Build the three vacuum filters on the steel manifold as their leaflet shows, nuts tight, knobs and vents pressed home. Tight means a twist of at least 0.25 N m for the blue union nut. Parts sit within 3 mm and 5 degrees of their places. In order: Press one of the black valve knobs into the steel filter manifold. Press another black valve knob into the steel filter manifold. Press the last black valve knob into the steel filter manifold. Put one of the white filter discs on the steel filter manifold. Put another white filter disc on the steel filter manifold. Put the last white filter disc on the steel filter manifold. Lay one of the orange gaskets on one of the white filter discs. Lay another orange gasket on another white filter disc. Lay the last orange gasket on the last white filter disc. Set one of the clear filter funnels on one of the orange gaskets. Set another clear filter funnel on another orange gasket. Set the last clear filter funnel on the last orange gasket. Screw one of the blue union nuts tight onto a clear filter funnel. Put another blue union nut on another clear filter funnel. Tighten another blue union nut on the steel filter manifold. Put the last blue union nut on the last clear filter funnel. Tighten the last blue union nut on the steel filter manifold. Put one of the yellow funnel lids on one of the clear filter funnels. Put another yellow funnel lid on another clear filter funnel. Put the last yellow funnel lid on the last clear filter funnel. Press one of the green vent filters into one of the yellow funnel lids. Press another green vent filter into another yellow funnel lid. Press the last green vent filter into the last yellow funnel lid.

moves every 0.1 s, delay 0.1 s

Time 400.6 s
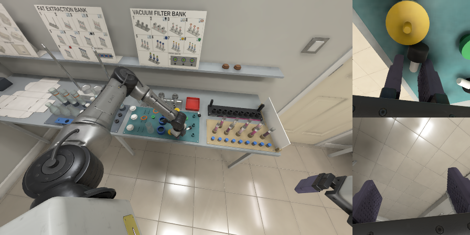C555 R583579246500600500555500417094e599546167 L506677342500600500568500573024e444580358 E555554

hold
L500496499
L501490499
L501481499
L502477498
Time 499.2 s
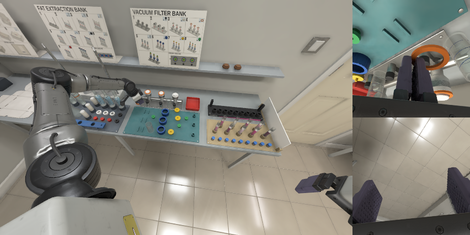C555 R583579246500600500555500417094e599547168 L436662399522597513449500586005e387568341 E555554

L493535496
L497529499
L499521500
L500514500
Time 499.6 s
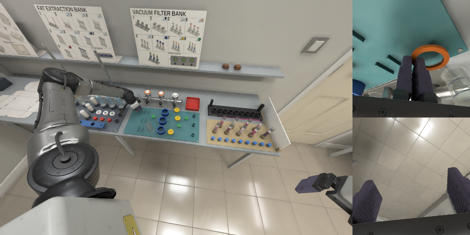C555 R583579246500600500555500417094e599547168 L433674398523597513449500586005e392571344 E555554

L500508500
hold
hold
hold
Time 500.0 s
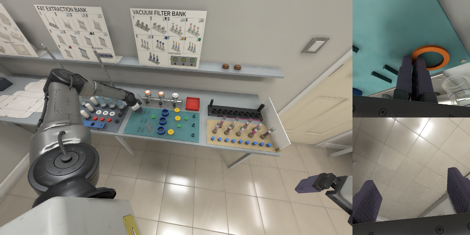C555 R583579246500600500556500417094e599547167 L433678398522597513449500586005e394573345 E555554

L500502499500500500511
hold
hold
hold
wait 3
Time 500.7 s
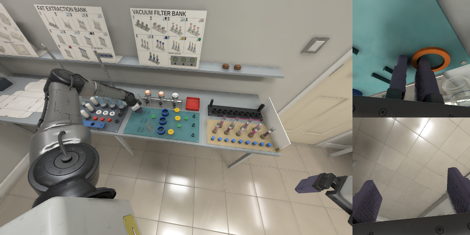C555 R583579246500600500555500417094e599547167 L433678398522597513449500586016e394573345 E555554

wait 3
L501501500
hold
hold
L501496500500500500540
L500491500499501501540
L497486500497501505540
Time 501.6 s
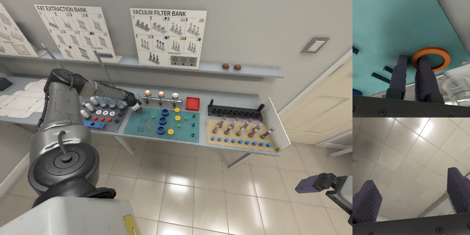C555 R583579246500600500555500417094e599547168 L433677398522597513449500586016e393572345 E555554

L494484501494500509540
L490487503492500512540
L487492505492500513533
L488497506494500510500
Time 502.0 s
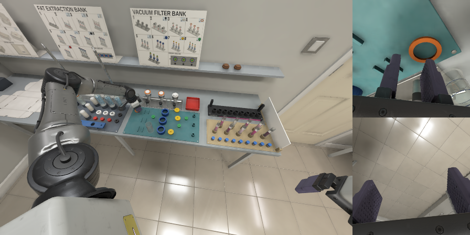C555 R583579246500600500555500417094e599547167 L430672399509600504449501586040e394572345 E555554

L491500504496500506500
L495500502498500503500
L498500501
hold
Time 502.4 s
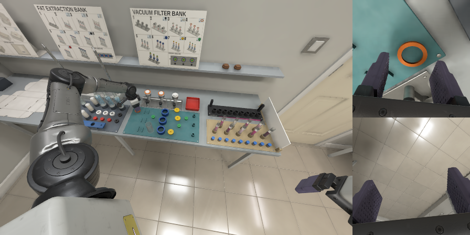C555 R583579246500600500555500417094e599547168 L427671400501600499449501586060e395573346 E555554

hold
hold
hold
L498507499
L497513498501500501500
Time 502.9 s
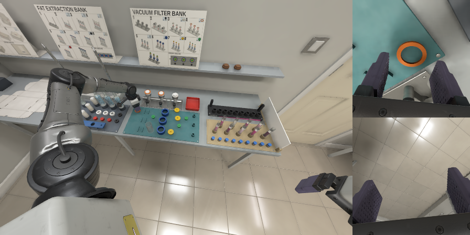C555 R583579246500600500555500417094e599547167 L426672400501600500449501586060e396573346 E555554

L497517498
L499516499
L500512500
L500507500
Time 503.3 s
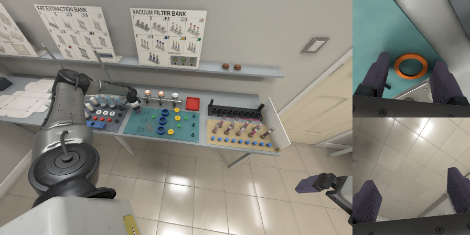C555 R583579246500600500555500417094e599547168 L426678400500600500449500586060e399575347 E555554

L499504500
hold
hold
hold
L500500500500500500485
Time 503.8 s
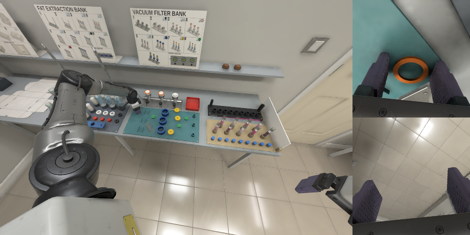C555 R583579246500600500555500417094e599547168 L426679400500600500449500586060e399576348 E555554

hold
hold
hold
hold
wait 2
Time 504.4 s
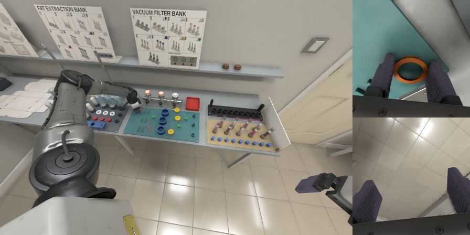C555 R583579246500600500555500417094e599547167 L426679400500600500449500586046e399576348 E555554

hold
L500495500
L501486500
L504474501
L510462504
L520457507
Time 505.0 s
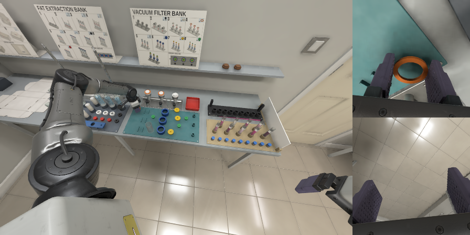C555 R583579246500600500555500417094e599547168 L427672400500600500449499586046e395572346 E555554

L532461509
L542469511
L548477513
L549483514
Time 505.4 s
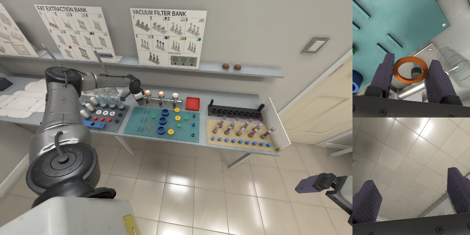C555 R583579246500600500555500417094e599547168 L441657404500600500449500586046e398572347 E555554

L551488515
L552492515
L552495515
L551498514e544507514
